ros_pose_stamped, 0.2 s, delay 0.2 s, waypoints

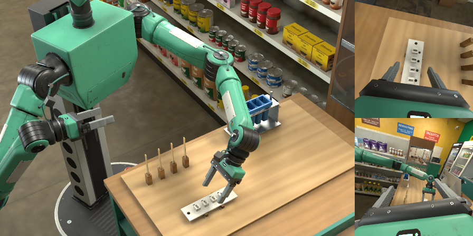R 425 -283 376, 39 92 -7, 86 -34 38, 110. L 702 -115 72, -21 -53 -82, -94 35 0, 77. Base. Camera 1349 -999 1316, -51 57 -64, 78 63 -5
right_pose: {position: {x: 0.4249, y: -0.2825, z: 0.3759}, orientation: {x: -0.519, y: -0.515, z: -0.632, w: 0.257}}
right_gripper: {position: 0.1100}
left_pose: {position: {x: 0.7016, y: -0.1149, z: 0.0718}, orientation: {x: 0.543, y: -0.785, z: 0.169, w: 0.248}}
left_gripper: {position: 0.0773}
base: {forward: 0.0000, left: 0.0000, turn_left: 0.000}

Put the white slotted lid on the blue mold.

right_pose: {position: {x: 0.4248, y: -0.2824, z: 0.3759}, orientation: {x: -0.519, y: -0.515, z: -0.632, w: 0.256}}
left_pose: {position: {x: 0.6968, y: -0.1306, z: 0.0392}, orientation: {x: 0.539, y: -0.787, z: 0.166, w: 0.249}}
left_gripper: {position: 0.0723}
base: {forward: 0.0000, left: -0.0006, turn_left: 0.001}
